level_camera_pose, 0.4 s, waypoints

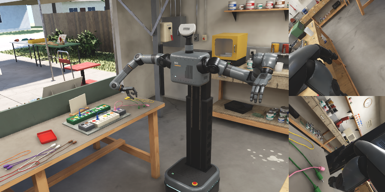R -134 777 2209, 49 86 -15, 84 -42 34, 9, tips 17 28 124, 25 64 125, 6 43 74, -13 40 67. L 615 520 1369, 0 100 0, 67 0 74, 96, tips 17 13 122, 29 -106 123, 6 -107 125, -18 -107 121. Base. Camera 879, -2 33 94, 100 6 0
R466694802549586485584458534009t500500500i500500500m500500500r500500500 L654630592500600500567500574096t500500500i500500500m500500500r500500500 B500500500

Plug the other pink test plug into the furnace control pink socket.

R476696809561578492553467578009
